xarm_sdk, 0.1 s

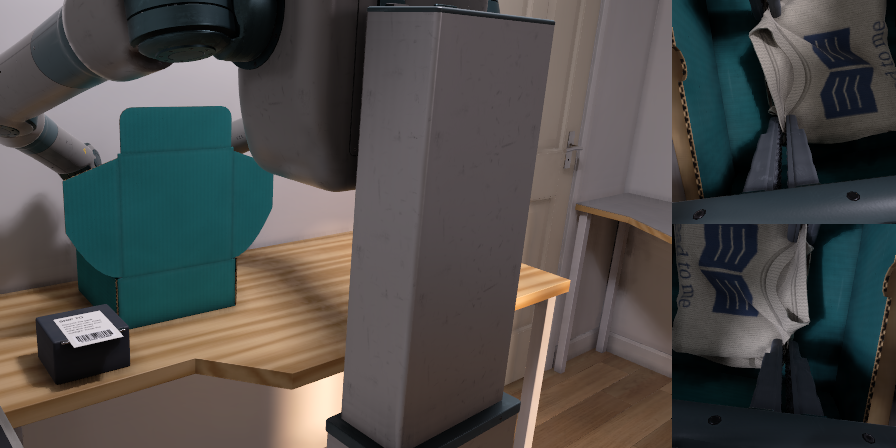R 662 -68 33, -12 23 -97, 99 -6 -14, 5. L 671 66 32, -15 -21 -97, -99 6 14, 7. Base. Camera -567 583 547, 71 -65 -27, -66 -75 6
right.set_servo_cartesian([662.1, -68.1, 32.9, -171.7, -12.6, 84.8])
right.set_gripper_position(35)
left.set_servo_cartesian([670.8, 66.4, 32.5, 171.8, -12.5, -91.9])
left.set_gripper_position(43)
base.move(0.0, 0.0, 0.0)

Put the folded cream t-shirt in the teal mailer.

right.set_servo_cartesian([662.2, -68.1, 32.9, -171.7, -12.6, 84.8])
right.set_gripper_position(27)
left.set_servo_cartesian([670.8, 66.5, 32.7, 172.0, -12.3, -91.7])
left.set_gripper_position(51)
base.move(0.0, -0.1, 0.0)
